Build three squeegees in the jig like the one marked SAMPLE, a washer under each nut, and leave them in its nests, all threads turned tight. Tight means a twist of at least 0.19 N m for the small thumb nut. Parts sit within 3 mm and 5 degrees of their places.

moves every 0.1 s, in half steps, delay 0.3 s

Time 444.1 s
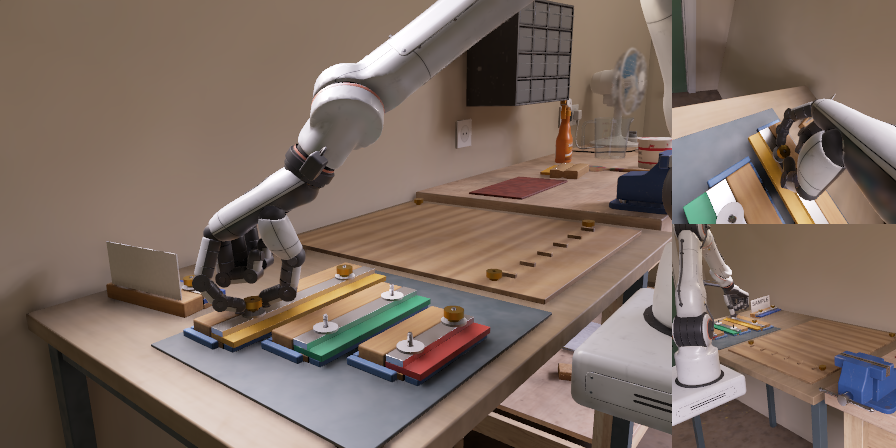C513 R469572425500600499403500523000t512551655i538581656m509563599r486559588l469558579e596457423

Rt510505497i493494496
Rt509506497i495494497
Rt507507497
Rt503498500i499501500
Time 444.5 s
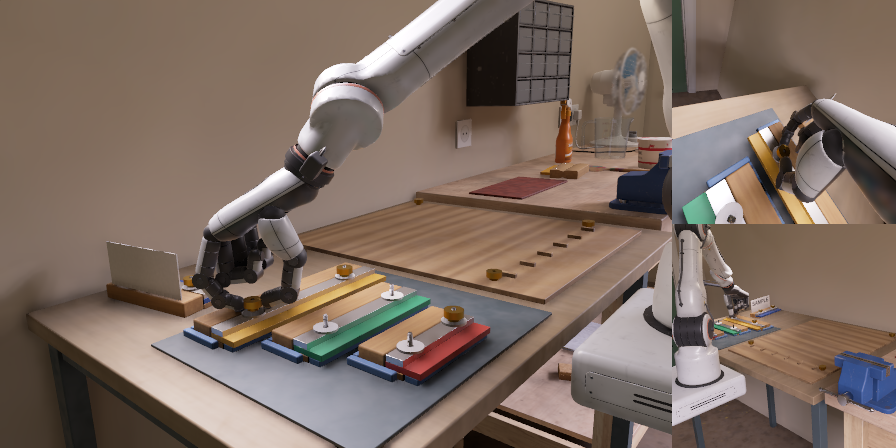C513 R469572426500600499403500523006t520547654i529585656m509563599r486559588l469558579e596457423

Rt502496500i500504500
Rt501495500i501504500
Rt496498500i505502500
Rt489501500i510499500
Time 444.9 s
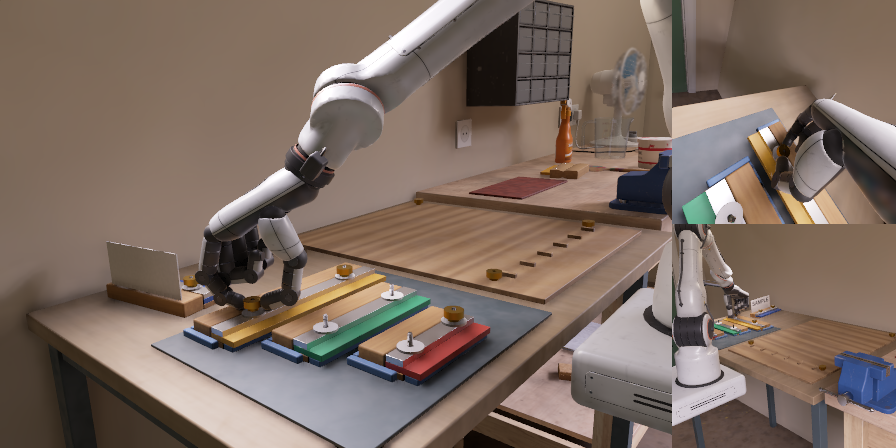C513 R469572425500600499403500523010t524544655i525587656m509564599r486559588l469558579e596457423

Rt485506500i513495500
Rt487507500i510494500
Rt495507499i504493499
Rt502508499i498492498
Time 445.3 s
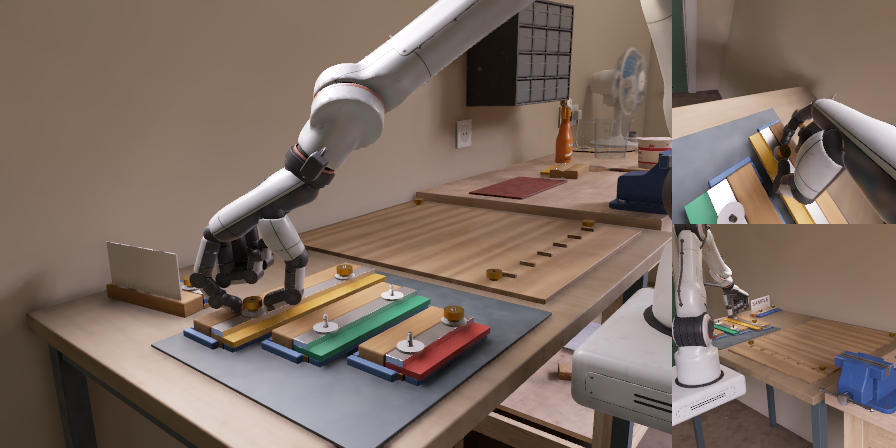C513 R469572425500600499403500522011t514544655i536588656m509563599r486559588l469558579e596457423

Rt506509498i495491497
Rt507506499
hold
Rt507503498i495495497
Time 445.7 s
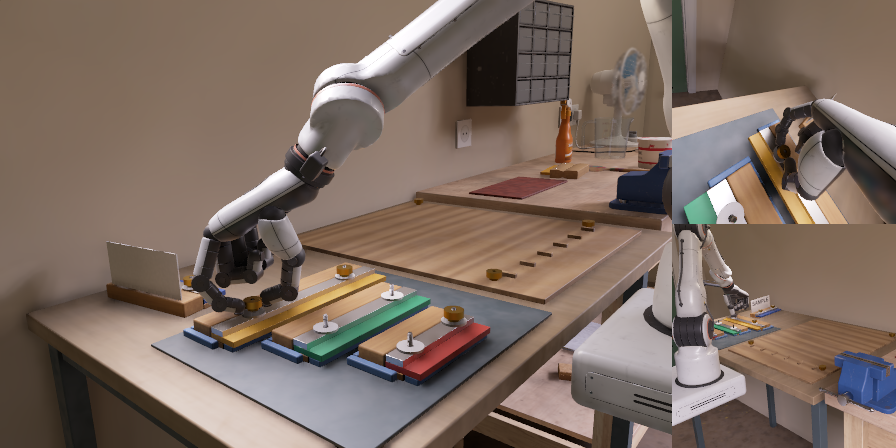C513 R469572425500600499403500523000t510552654i540581656m509563599r486559588l469558579e596457423

Rt508503498i494495497
Rt509503497i493495496
Rt510504497i493495496
Rt510505497i493495496
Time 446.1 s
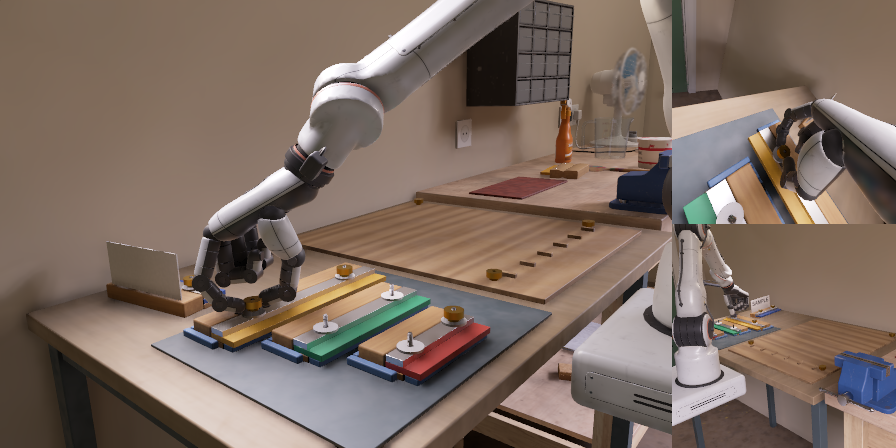C513 R469572425500600499403500523001t513550655i537582657m509563599r486559588l469558579e596457423

Rt509506497i494494496
Rt507506497i496493497
Rt503499500i497500500
Rt502496500i500503500
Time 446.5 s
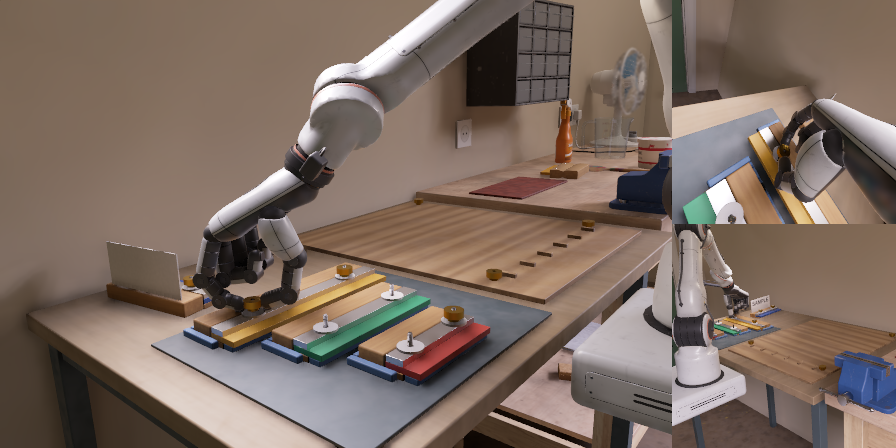C513 R469572425500600499403500523006t522547655i528585656m509563599r486559588l469558579e596457423

Rt501495499i500504499
Rt498497499i503503499
Rt491500500i508500500
Rt486504500i513496500
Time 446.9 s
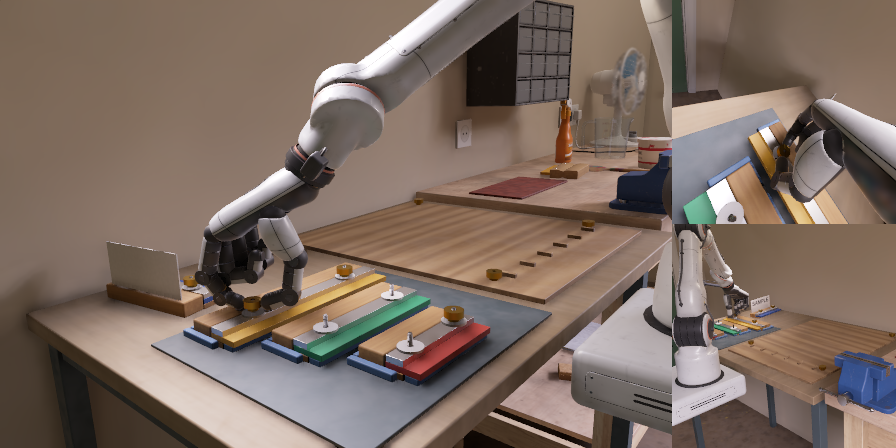C513 R469572425500600499403500523012t525543654i525588656m509564599r486559588l469558579e596457423

Rt486507500i513494500
Rt492507500i507494500
Rt499508499i500493499
Rt505509499i495492498
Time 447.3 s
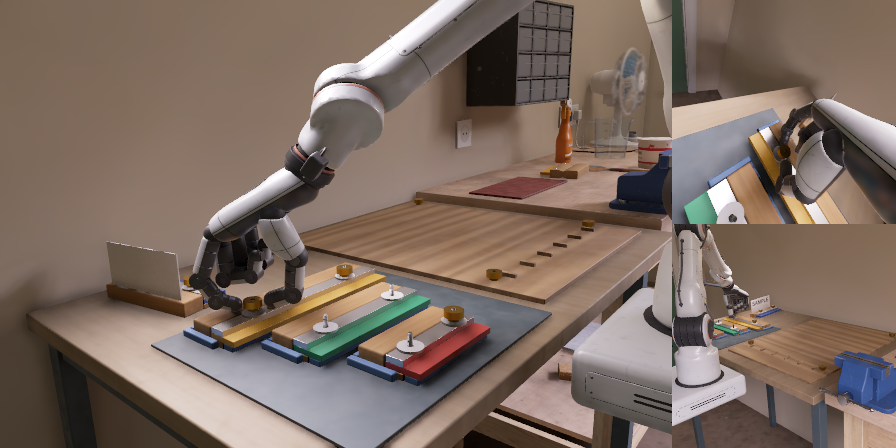C513 R469572425500600499403500522008t511545654i539586656m509563599r486559588l469558579e596457423

Rt507508498i495492497
Rt507504499
Ri496495497
Rt507503498i494496497
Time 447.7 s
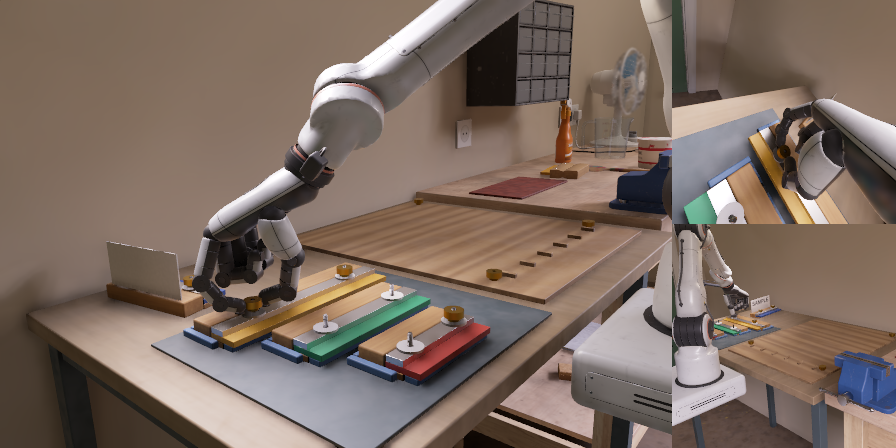C513 R469572425500600500403500523000t510553654i539580656m509563599r486559588l469558579e596457423

Rt508502498i493496497
Rt510503498i493496497
Rt510504497i494495496
Rt510505497i495495496
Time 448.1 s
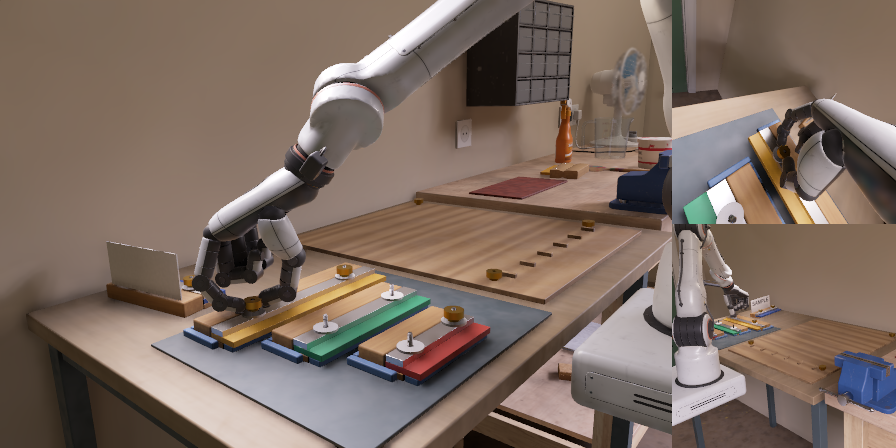C513 R469572425500600499403500523002t514550654i535582657m509563599r486559588l469558579e596457423

Rt509506497i496494497
hold
Rt503498500i498502500
Rt502495500i499505500
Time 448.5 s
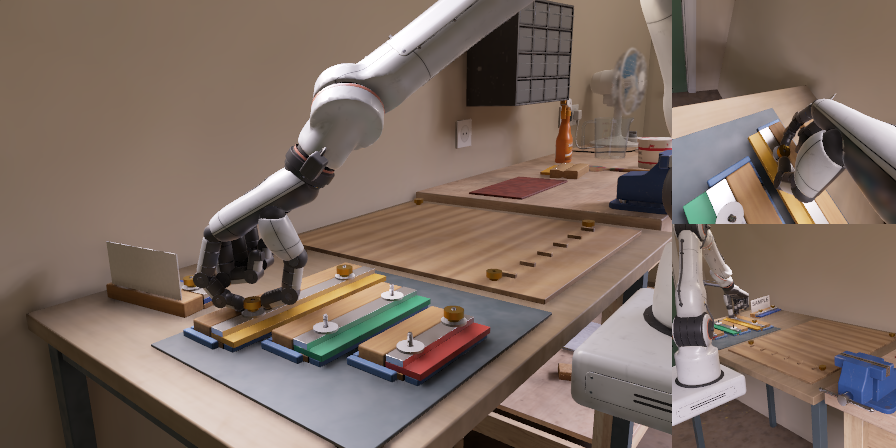C513 R469572425500600499403500523007t522546654i528585656m509563599r486559588l469558579e596457423

Rt500496500i501504500
Rt494498500i506502500
Rt488502500i511497500
Rt485506500i513494500
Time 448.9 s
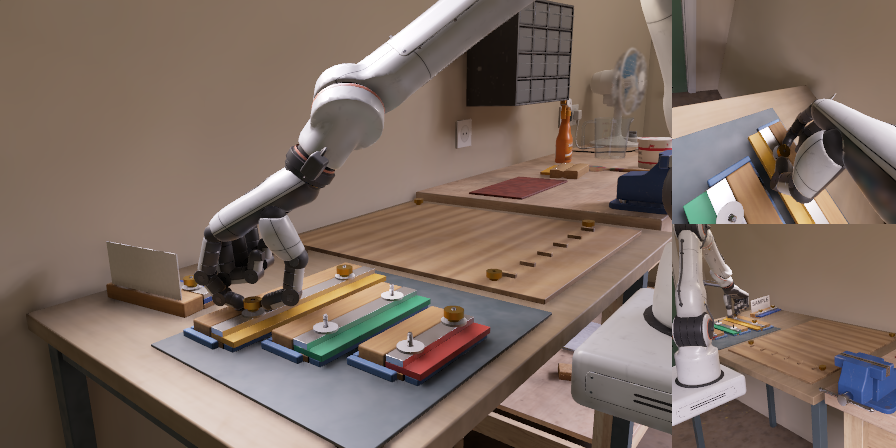C513 R469572425500600499403500522013t525542654i526589656m509563599r486559588l469558579e596457423

R504502498t489507499i509493499
Rt497508499i503494499
Rt503508499i497492498
Rt507509498i495492497
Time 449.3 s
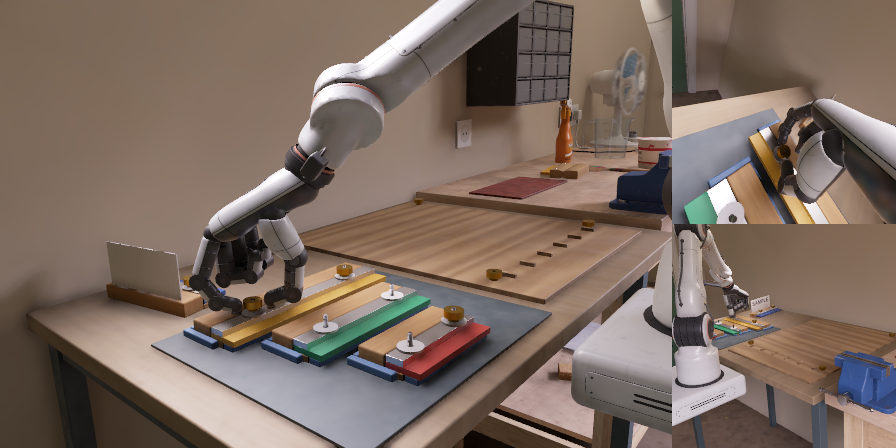C513 R469572425500600499403500522006t509547654i540584656m509563599r486559588l469558579e596457423

Rt506505499
Rt506504499i495495498
Rt507503498i495495497
Rt508503498i494496497
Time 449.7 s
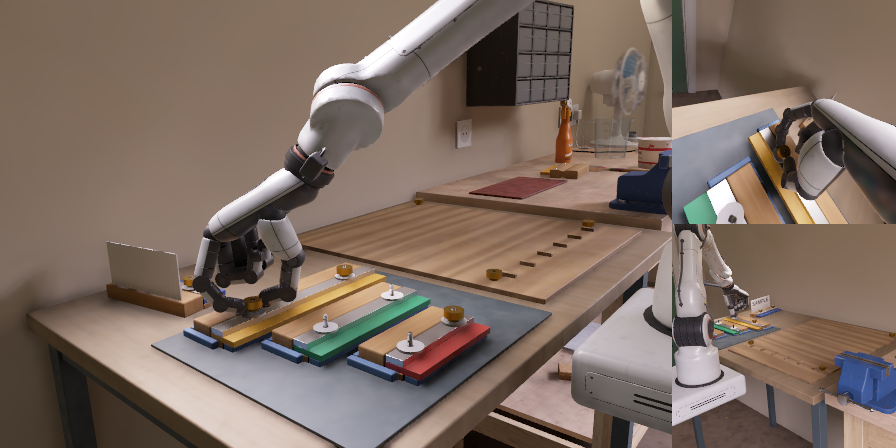C513 R469572425500600499403500523000t511552654i539580656m509563599r486559588l469558579e596457423

Rt509503498i493496497
Rt510504498i493496497
Rt510505497i494495496
Rt510506497i496494496
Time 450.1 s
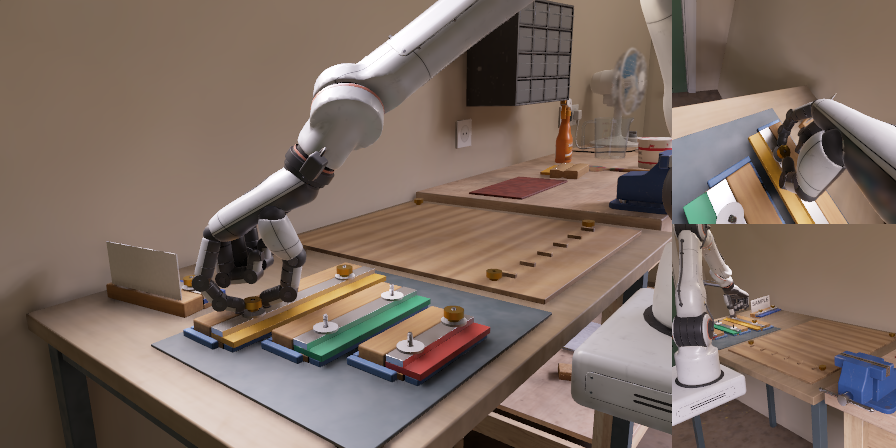C513 R469572425500600499403500523003t514549654i534583657m509563599r486559588l469558579e596457423

Rt508507497i497493497
Rt504499500i498500500
Rt502496500i499504500
Rt501495500i500504500
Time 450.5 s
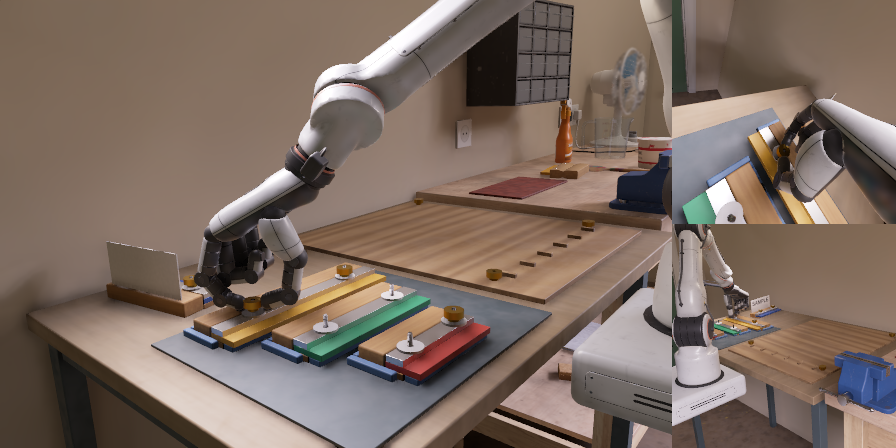C513 R469573426500600499403500523007t523546654i526585656m509563599r486559588l469558579e596457423

Rt497497499i504503499
Rt490501500i509499500
Rt485505500i513496500
Rt487507500i512494500
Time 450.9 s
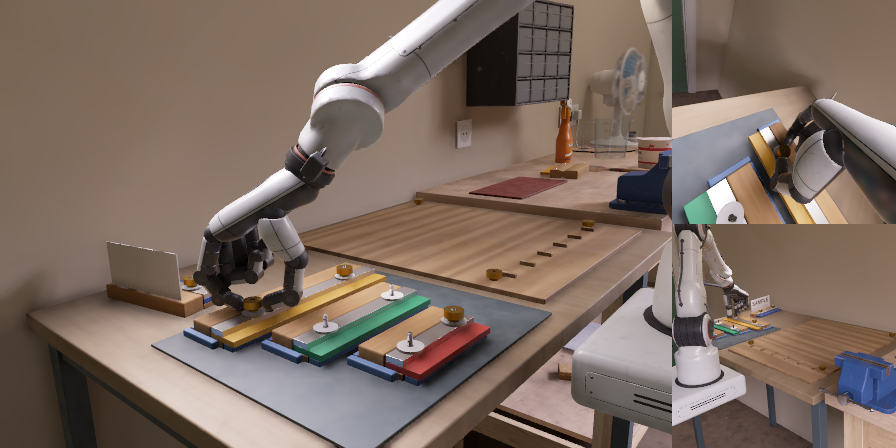C513 R469573425500600499403500522014t524542654i527589656m509563599r486559588l469558579e596457423

Rt494507499i506494499
Rt501508499i499492498
Rt506509499i495491498
Rt507506499i494492498
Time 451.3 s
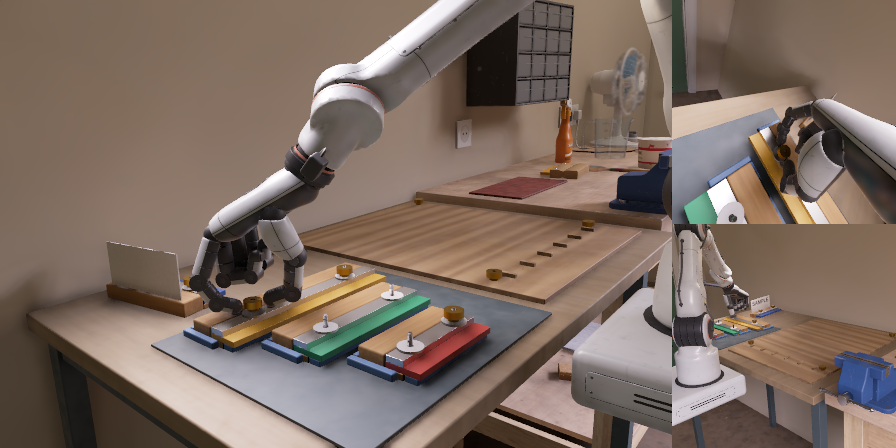C513 R469572425500600499403500522004t508548654i541584656m509563599r486559588l469558579e596457423

hold
Rt507504498i495494497
Rt508504498i495495496
Rt510503497i494495496
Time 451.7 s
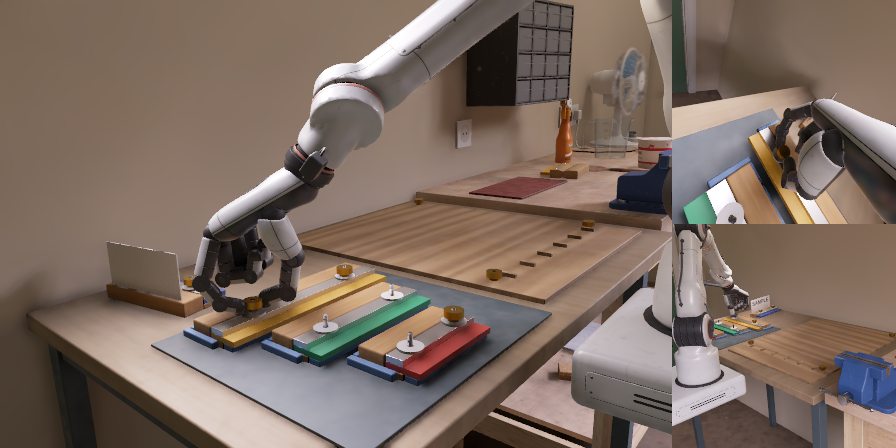C513 R469572425500600499403500523000t511552654i538581657m509563599r486559588l469558579e596457423

Rt510503497i493495496
Rt510504497i493495496
Rt510506497i494494496
Rt509507497i496493497
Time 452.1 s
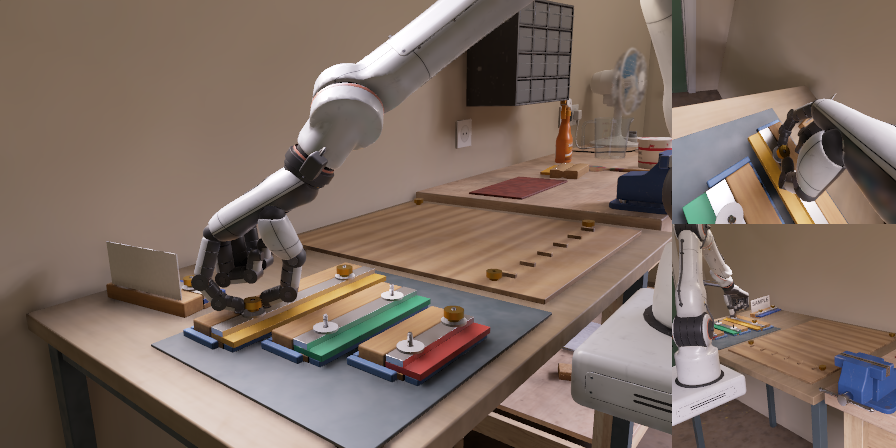C513 R469572425500600499403500523004t516548654i533584657m509563599r486559588l469558579e596457423

Rt504499500i497500500
Rt502497500i499502500
Rt501495500i500504500
Rt499497499i502503499
